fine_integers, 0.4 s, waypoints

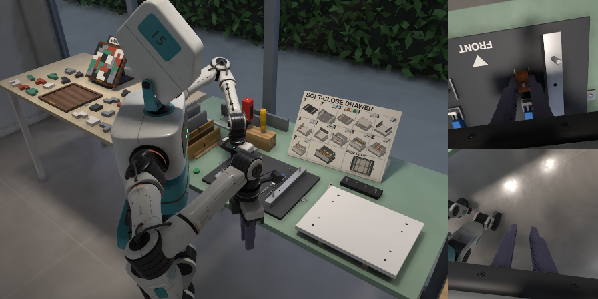R 330 -361 213, 0 0 -100, 25 -97 0, 25. L 326 191 19, 0 1 -100, -76 65 0, 21. Base. Camera 283 -1117 1027, -1 83 -56, 100 -2 -4
33019,-36080,21338,31145,3923,53,2484,32573,19117,1868,-13180,28473,88,2084,0,0,0

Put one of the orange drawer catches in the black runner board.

33020,-36083,21336,31145,3924,51,2484,32578,19113,1869,-13180,28469,84,3584,0,2,4
